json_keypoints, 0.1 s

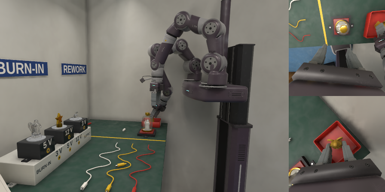R 313 -233 71, 39 -35 -85, -66 -75 1, 34. L 319 -7 203, 2 0 -100, -42 -91 -1, 61. Camera 425 1134 393, -3 -99 -13, -100 3 1
{"right": {"points": [266.9, -191.0, 172.9, 331.3, -212.8, 70.3, 295.5, -253.4, 70.8]}, "left": {"points": [317.2, -6.8, 322.7, 302.7, -43.6, 202.5, 336.3, 29.6, 203.0]}}

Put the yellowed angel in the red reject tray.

{"right": {"points": [266.7, -192.2, 158.3, 329.5, -215.2, 55.7, 297.0, -252.3, 55.9]}, "left": {"points": [309.2, -1.3, 324.3, 293.9, -37.5, 204.0, 327.4, 35.7, 204.6]}}
